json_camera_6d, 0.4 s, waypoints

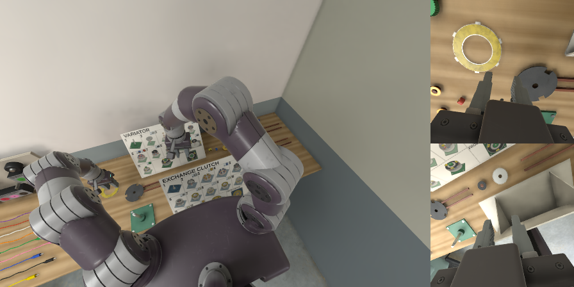R -146 46 687, 0 57 82, 100 -8 6, 31. L -567 233 840, 1 58 81, 97 -20 14, 33. Base. Camera 1755, 0 -57 -82
{"right": {"position": [-0.146, 0.046, 0.687], "rotation": [-0.095, -0.816, 0.570, 0.995, -0.076, 0.056], "gripper": 0.031}, "left": {"position": [-0.567, 0.233, 0.840], "rotation": [-0.244, -0.787, 0.566, 0.970, -0.203, 0.135], "gripper": 0.033}, "base": [0.000, 0.000, 0.000]}

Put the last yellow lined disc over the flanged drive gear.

{"right": {"position": [-0.145, 0.046, 0.687], "rotation": [-0.095, -0.816, 0.571, 0.995, -0.076, 0.056], "gripper": 0.031}, "left": {"position": [-0.578, 0.224, 0.864], "rotation": [-0.261, -0.789, 0.556, 0.965, -0.214, 0.149], "gripper": 0.033}, "base": [0.000, 0.000, 0.000]}
